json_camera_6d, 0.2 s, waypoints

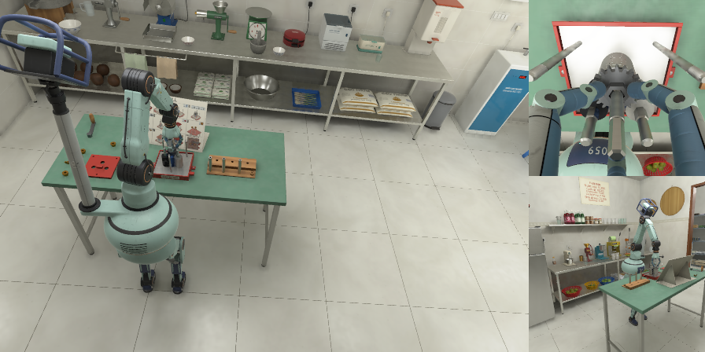R -504 -163 1862, -11 68 73, 86 44 -27, 29, tips 0 -22 146, 18 11 146, -21 12 146. Base. Camera 1437, 11 -68 -73
{"arm": {"position": [-0.504, -0.163, 1.862], "rotation": [0.503, -0.591, 0.631, 0.857, 0.436, -0.274], "gripper": 0.029, "thumb": [0.000, -0.022, 0.146], "index": [0.018, 0.011, 0.146], "middle": [-0.021, 0.012, 0.146]}, "base": [0.000, 0.000, 0.000]}

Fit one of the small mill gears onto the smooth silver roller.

{"arm": {"position": [-0.500, -0.188, 1.835], "rotation": [0.503, -0.590, 0.631, 0.857, 0.437, -0.274], "gripper": 0.036, "thumb": [0.000, -0.026, 0.146], "index": [0.023, 0.013, 0.146], "middle": [-0.023, 0.013, 0.146]}, "base": [0.000, 0.000, 0.000]}
